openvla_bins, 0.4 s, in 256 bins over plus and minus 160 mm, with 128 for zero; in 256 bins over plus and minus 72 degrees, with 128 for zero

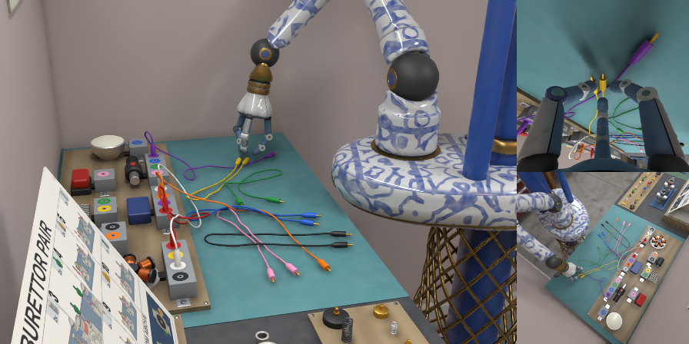R -28 -60 1658, -18 96 23, 68 28 -67, 24, tips 0 -20 147, 17 10 147, -17 10 146. Base. Camera 1476, 1 -91 -41

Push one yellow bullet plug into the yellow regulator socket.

129 127 133 113 127 123 42 128 128 128 128 128 128 128 128 128 128 128 128
